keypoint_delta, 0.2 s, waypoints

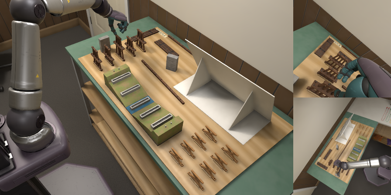R -146 683 1072, 0 100 0, 82 0 58, 23, tips 15 28 124, 24 66 125, 6 66 125, -10 40 66, -21 39 60. Base. Camera 861, 0 74 67, 100 0 0

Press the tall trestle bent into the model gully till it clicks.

R493503505501500500500500500t500499500i500500500m500500500r500500500l500500500
